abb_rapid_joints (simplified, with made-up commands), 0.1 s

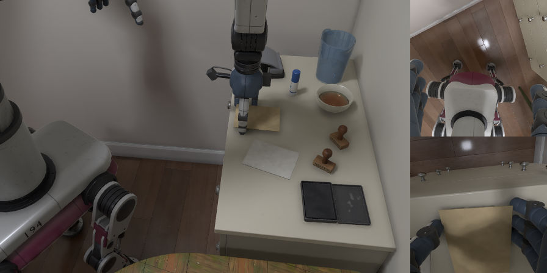R joints 110 39 11 92 -67 -21 2, 474 -417 17, 0 0 -100, 89 46 0, 81, tips 0 -53 145, 23 46 146, 0 46 146, -23 46 147. L joints 113 6 58 101 101 59 -3, 460 -18 193, 0 0 -100, 0 -100 0, 126, tips 0 76 145, 23 -74 147, 0 -74 147, -23 -74 147. Torso joints 192. Camera -167 -784 694, 55 43 -72, 59 -80 -3
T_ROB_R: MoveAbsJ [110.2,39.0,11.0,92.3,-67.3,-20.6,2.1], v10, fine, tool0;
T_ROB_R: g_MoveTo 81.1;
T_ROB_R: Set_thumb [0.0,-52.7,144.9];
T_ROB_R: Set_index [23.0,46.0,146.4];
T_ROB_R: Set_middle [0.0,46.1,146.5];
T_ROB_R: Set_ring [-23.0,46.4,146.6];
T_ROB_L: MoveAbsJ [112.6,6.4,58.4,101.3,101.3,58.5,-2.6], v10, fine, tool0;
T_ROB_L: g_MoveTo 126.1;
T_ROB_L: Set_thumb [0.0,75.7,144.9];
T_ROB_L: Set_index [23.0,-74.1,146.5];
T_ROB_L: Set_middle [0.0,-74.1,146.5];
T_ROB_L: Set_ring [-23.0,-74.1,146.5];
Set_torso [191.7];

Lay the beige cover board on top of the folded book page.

T_ROB_R: MoveAbsJ [110.0,38.9,11.2,92.0,-67.1,-20.9,1.9], v20, fine, tool0;
T_ROB_R: g_MoveTo 85.2;
T_ROB_R: Set_thumb [0.0,-54.7,144.9];
T_ROB_R: Set_index [23.0,49.0,146.4];
T_ROB_R: Set_middle [0.0,49.1,146.5];
T_ROB_R: Set_ring [-23.0,49.4,146.6];
